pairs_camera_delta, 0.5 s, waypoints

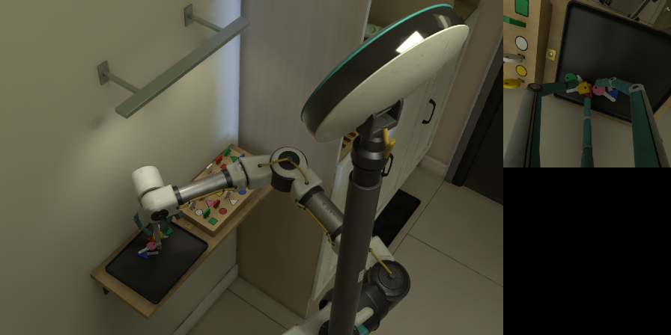R -283 205 1790, -4 56 83, -73 55 -41, 39, tips 0 -26 200, 22 13 199, -22 13 200. Base. Camera 1514, 3 -67 -74

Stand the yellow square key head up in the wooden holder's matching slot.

position x=+0 y=+13 z=+12 rotation rx=+0.0 ry=+0.3 rz=+0.2 grip=-1 thumb thumb_x=+0 thumb_y=+0 thumb_z=+0 index index_x=+0 index_y=+0 index_z=+0 middle middle_x=+1 middle_y=+0 middle_z=+0 | base forward=+0 left=+1 turn_left=+0.0
